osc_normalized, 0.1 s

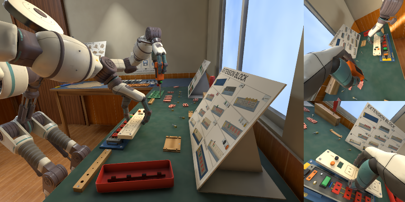R 689 -48 64, -1 0 -100, 99 11 -1, 52, tips 22 20 153, 30 92 155, 6 93 155. L 703 288 241, -1 0 -100, -64 77 1, 36, tips 22 -29 153, 29 -85 154, 6 -85 154. Base. Camera 975 -629 329, -32 90 -28, 95 32 -6

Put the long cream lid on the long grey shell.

[-0.078, 0.007, 0.013, 0.000, 0.000, 0.000, 0.38, 0.000, 0.000, 0.000, 0.000, 0.000, 0.000, 0.000, 0.000, 0.000, 0.000, 0.000, 0.000, 0.000, 0.000, 0.000, 0.65, 0.000, 0.000, 0.000, 0.000, 0.000, 0.000, 0.000, 0.000, 0.000, 0.000, 0.000, 0.000]
